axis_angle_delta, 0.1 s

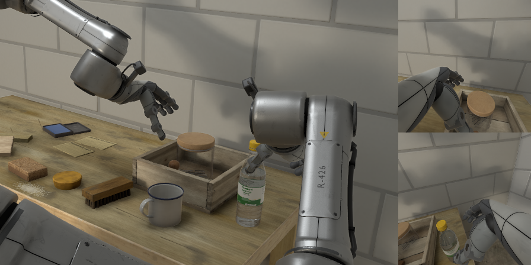R 706 -44 165, 10 66 -75, 99 -15 0, 82, tips 11 2 134, 25 100 136, 6 100 135, -11 101 131. L 661 271 162, 58 -28 -77, -61 -78 -18, 104, tips 8 17 129, 25 -119 131, 6 -119 132, -11 -120 128. Camera 125 -623 488, 54 78 -32, 83 -56 6

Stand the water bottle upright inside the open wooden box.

right position: 0.2 1.0 -1.1; rotation: -0.26 0.96 0.05 0.1; gripper: 8.2; thumb: 0.0 0.0 0.0; index: 0.0 0.0 0.0; middle: 0.0 0.1 0.0; ring: 0.0 0.0 0.0
left position: 0.0 0.0 0.0; thumb: 0.0 0.1 0.1; index: 0.0 0.0 0.0; middle: 0.0 0.0 0.0; ring: 0.0 0.0 0.1
